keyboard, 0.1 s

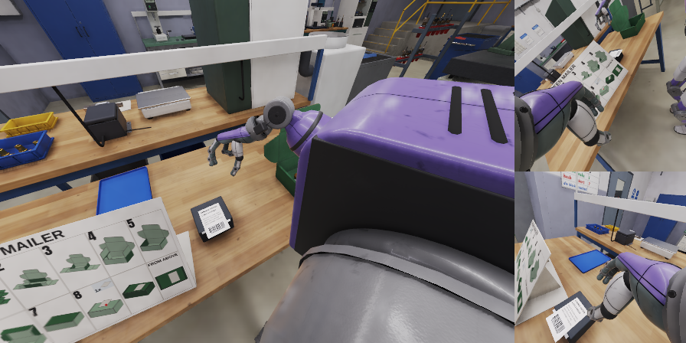R -100 349 370, -29 90 -32, -86 -11 49, 57, tips 15 11 124, 24 83 125, 6 83 125, -10 40 66. L -405 353 -227, -2 100 1, -9 1 -100, 42, tips 15 -18 124, 21 -75 125, 4 -75 126, -13 -76 122. Base. Head -50 45. Camera 611, 0 71 71, 100 0 0

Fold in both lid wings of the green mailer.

R> f1 L> r1
